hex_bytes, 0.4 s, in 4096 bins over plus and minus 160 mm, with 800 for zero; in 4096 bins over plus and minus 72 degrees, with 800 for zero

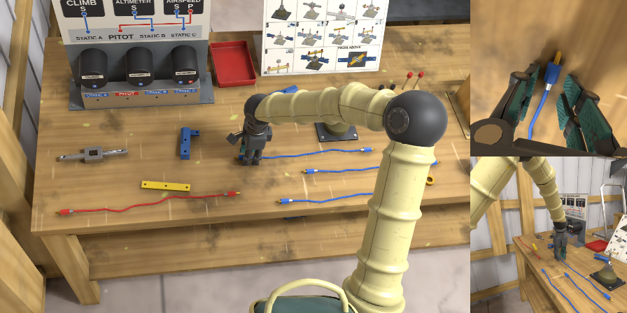R 162 1336 818, -1 100 0, -12 0 99, 36. Camera 1354, 7 85 52, 100 -9 0

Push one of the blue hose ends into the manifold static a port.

8037FE7E88007FB800FED
